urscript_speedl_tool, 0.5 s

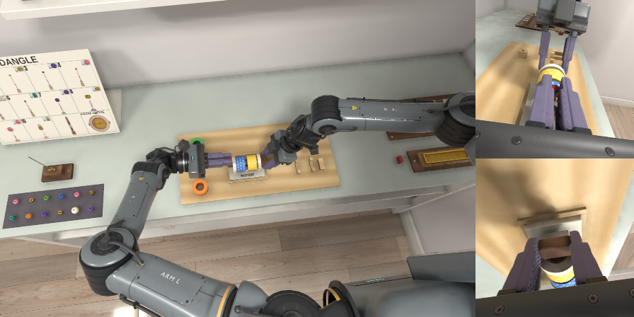R 91 862 339, -43 90 -5, 12 0 -99, 37. L -36 821 325, 98 14 12, 12 0 -99, 10. Base. Camera 1752, -1 93 37, 100 1 0

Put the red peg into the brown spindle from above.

speedl(in_tool([0.000, 0.000, 0.000, 0.00, 0.00, 0.00]), a=5) # right
rq_move(181) # right
speedl(in_tool([-0.020, -0.001, 0.002, 0.00, 0.00, 0.00]), a=5) # left
rq_move(255) # left
set_base([0.000, 0.000, 0.000])
